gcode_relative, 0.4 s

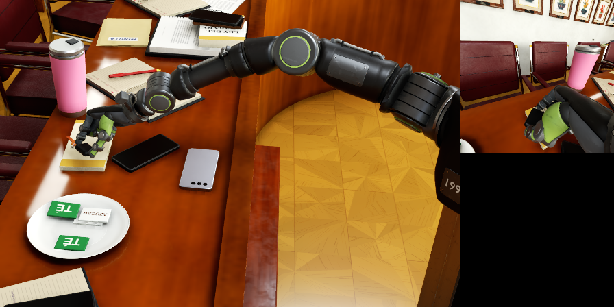R 474 -703 69, 62 1 -78, 0 -100 -2, 26, tips 16 22 113, 17 79 113, 7 50 62, -12 48 56, -26 46 52. Camera 1090 443 912, -56 -61 -56, -76 65 4

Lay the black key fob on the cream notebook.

G91 G1 X-13.3 Y-20.7 Z-22.2 A-0.2 B-0.8 C-7.7 S10.7
M100 (thumb) 0.5 4.4 -0.9
M100 (index) 0.4 -4.1 0.0
M100 (little) -0.1 -0.1 -1.1
